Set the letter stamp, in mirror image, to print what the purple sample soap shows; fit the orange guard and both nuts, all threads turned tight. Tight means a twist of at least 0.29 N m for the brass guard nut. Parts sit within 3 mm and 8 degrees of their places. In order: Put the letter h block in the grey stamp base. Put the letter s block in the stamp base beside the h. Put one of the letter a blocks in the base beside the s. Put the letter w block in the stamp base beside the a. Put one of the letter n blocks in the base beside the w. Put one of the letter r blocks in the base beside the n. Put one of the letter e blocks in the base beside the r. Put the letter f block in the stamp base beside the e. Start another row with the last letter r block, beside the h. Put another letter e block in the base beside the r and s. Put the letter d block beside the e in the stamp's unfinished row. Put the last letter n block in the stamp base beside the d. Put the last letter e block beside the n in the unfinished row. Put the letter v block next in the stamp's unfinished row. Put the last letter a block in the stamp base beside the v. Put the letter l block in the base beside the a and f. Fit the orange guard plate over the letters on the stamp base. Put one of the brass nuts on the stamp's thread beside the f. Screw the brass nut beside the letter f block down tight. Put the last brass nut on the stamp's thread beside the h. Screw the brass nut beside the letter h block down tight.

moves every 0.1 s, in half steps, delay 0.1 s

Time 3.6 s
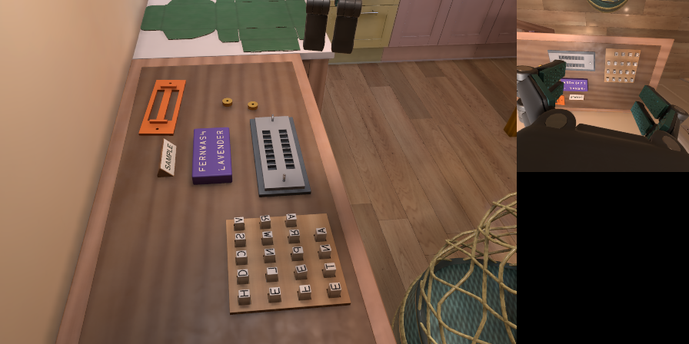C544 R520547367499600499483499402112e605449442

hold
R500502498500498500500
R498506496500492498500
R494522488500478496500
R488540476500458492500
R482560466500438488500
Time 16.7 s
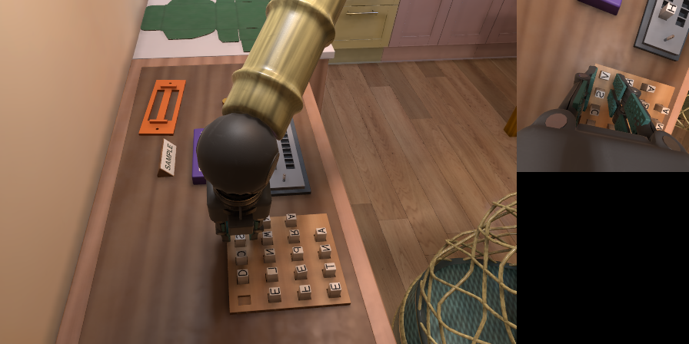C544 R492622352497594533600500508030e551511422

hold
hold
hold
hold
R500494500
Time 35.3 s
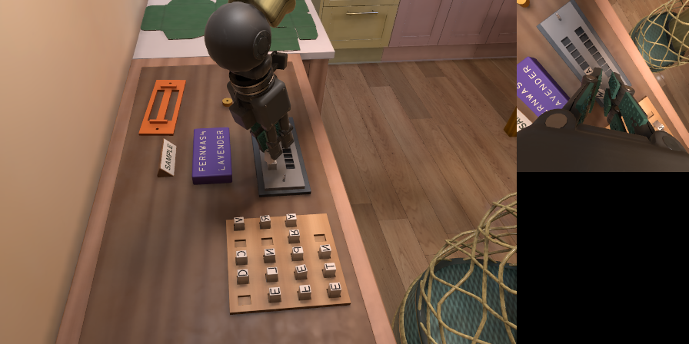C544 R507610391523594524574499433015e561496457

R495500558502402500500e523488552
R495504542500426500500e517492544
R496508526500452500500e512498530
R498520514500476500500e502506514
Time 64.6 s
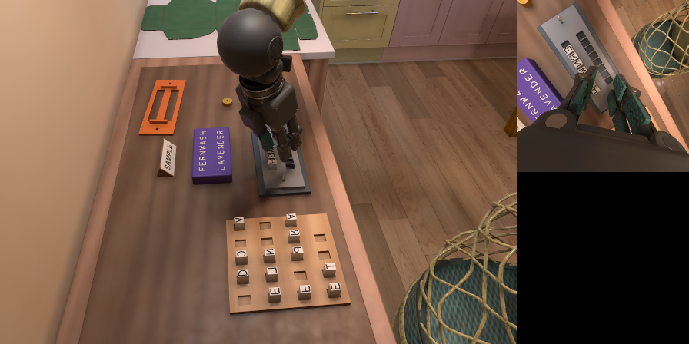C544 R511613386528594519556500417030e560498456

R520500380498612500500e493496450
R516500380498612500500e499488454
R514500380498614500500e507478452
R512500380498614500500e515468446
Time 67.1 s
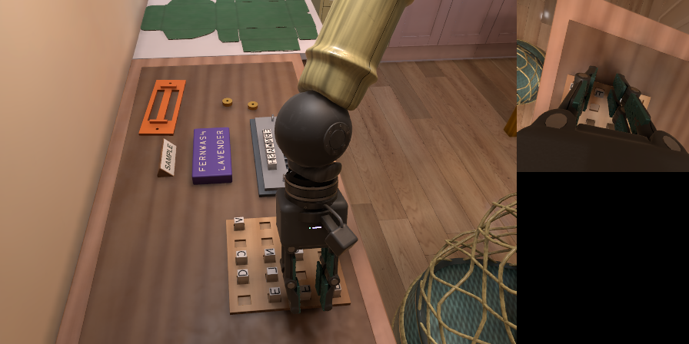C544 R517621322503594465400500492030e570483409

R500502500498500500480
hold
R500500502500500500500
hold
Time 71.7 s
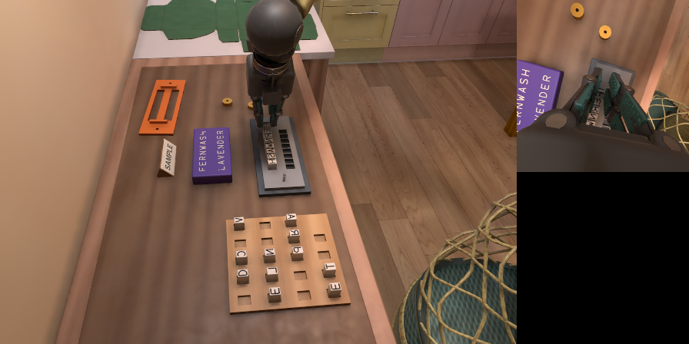C544 R504618421497594533600500508015e567500483

R500508498
R500504498
R502502498
hold
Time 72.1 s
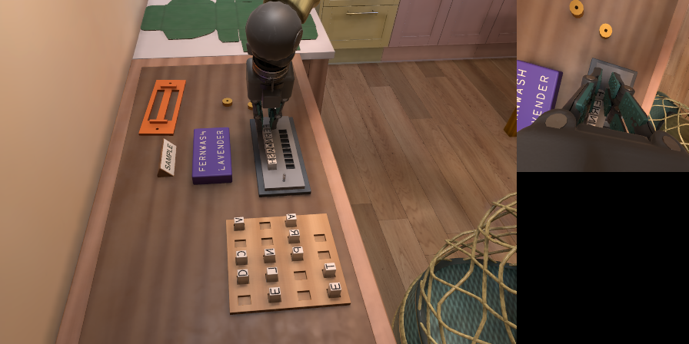C544 R504620421497594533600500508015e567501482

R502500500500500500500
R500500500500500500510
R500500500500500500508
hold
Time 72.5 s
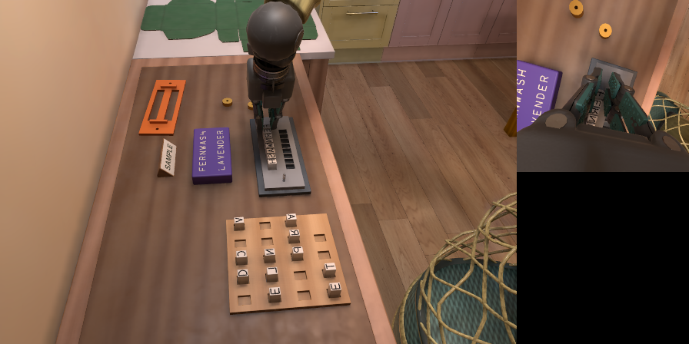C544 R504620421497594533600501508025e567501482

hold
R500500498
Re500506504
hold
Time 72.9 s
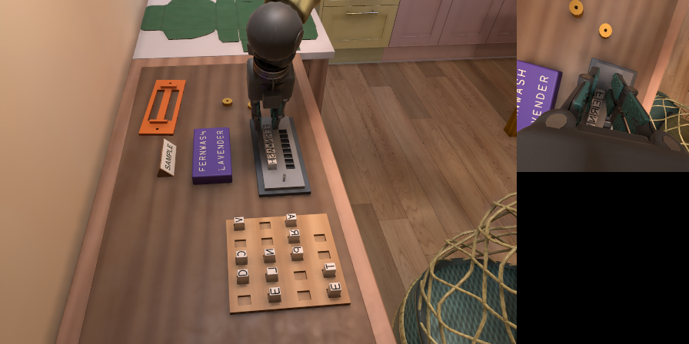C544 R504620421497594533600500508023e567501482

hold
R500498500
R500494500
R500488500
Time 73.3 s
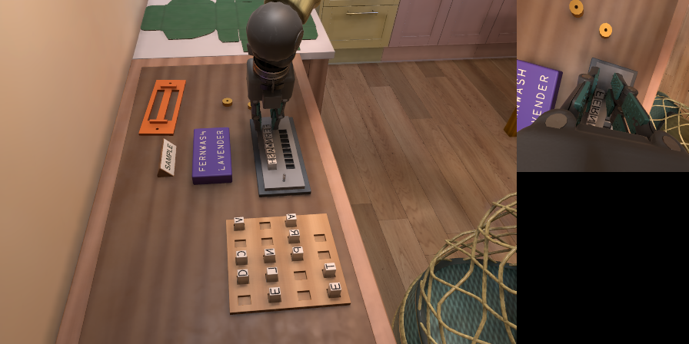C544 R504620421497594533600500508023e567501483

R500476500
R502466498500502500507
R504470490500514500500e504488494
R506482478500530500500e492496482
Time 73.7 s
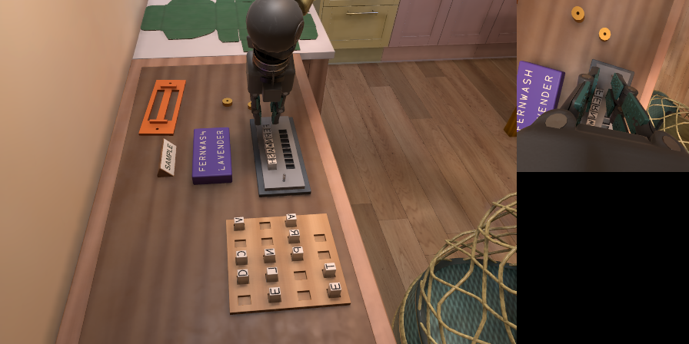C544 R504614420497594533600501507030e569498482

R511494456500556500500e481502460
R517498436500580500500e473504444
R523500420500598498500e473506438
R523500412500608498500e475506442
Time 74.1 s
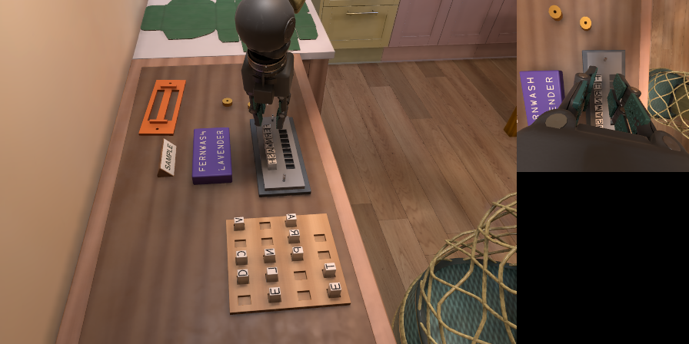C544 R507613410513594531592500460030e564499472

R521500408500612500500e481506450
R519500406500614500500e489498460
R519500404498614500500e494494468
R515498404498614500500e500486472
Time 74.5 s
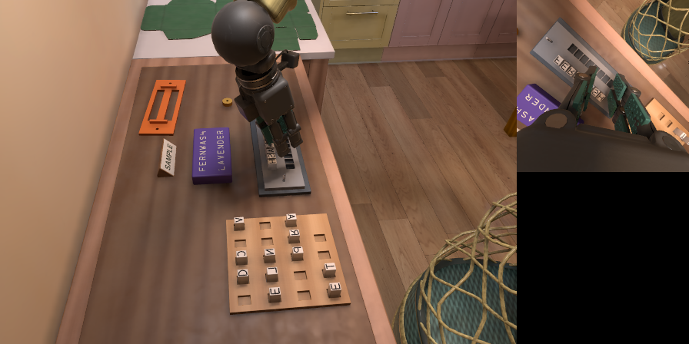C544 R511613393531594514542500409030e561499464

R511500404498614500500e506478474
R509500404498614500500e510468470
R507500406498614500500e519458462
R505498408498612500500e525446446
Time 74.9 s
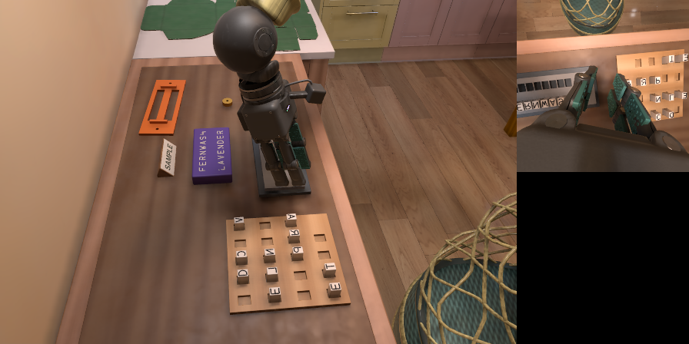C544 R514613369530594483450500413030e563492454

R503498412498608502500e531438430
R501500422500602502500e535436416
R501506440500580502500
R501510460498556502500
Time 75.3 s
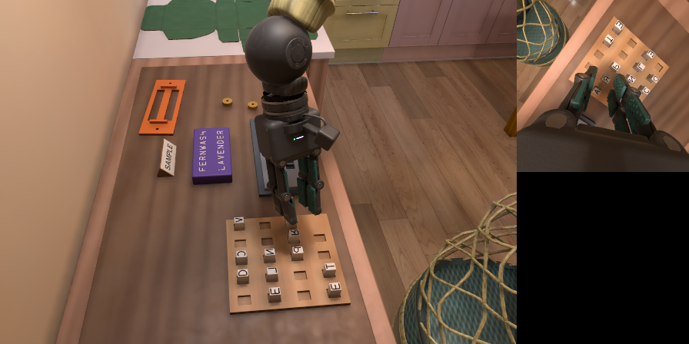C544 R515613353512594468406500465030e568482441

R498516480498530502500
R500516494498512500500
R500510500
hold
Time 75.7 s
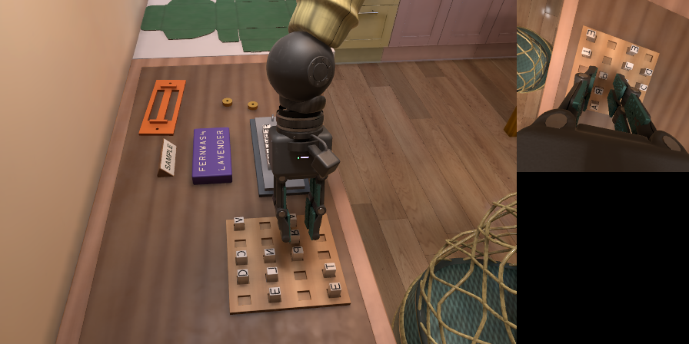C544 R515616348503594465400500492030e570479432

hold
hold
hold
R500504500502500502500
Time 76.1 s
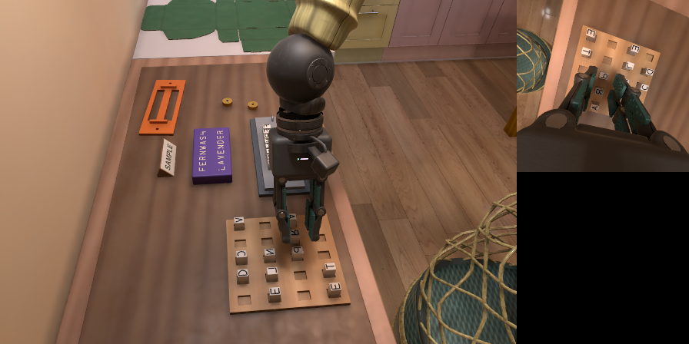C544 R515616347503594465400500492030e570479432

R500508500
R500516498
R500524498
R500522500
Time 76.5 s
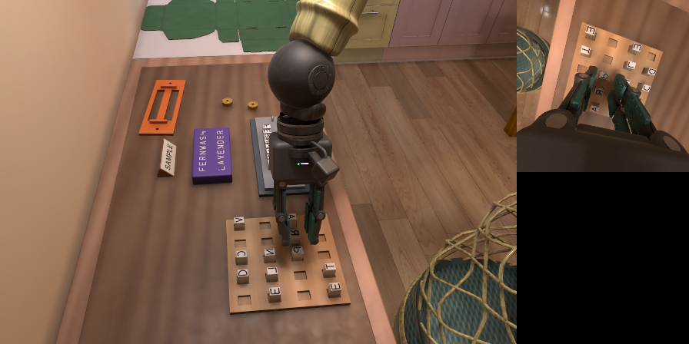C544 R515620347502594466400499492030e569480430

R500514500
R500506500
R500504500500500500480
hold
